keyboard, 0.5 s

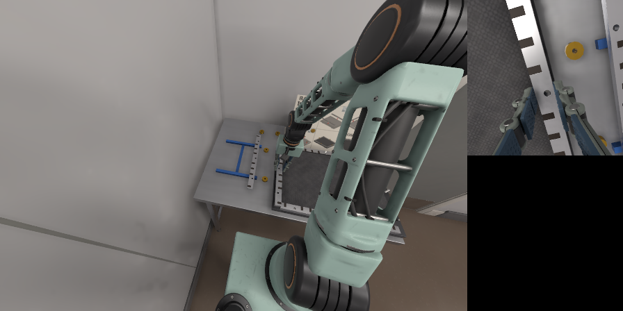R 226 626 418, 0 100 -1, -98 0 21, 26. Base. Head 12 52. Camera 714, 0 79 61, 100 0 0

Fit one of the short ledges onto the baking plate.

> f17 x25
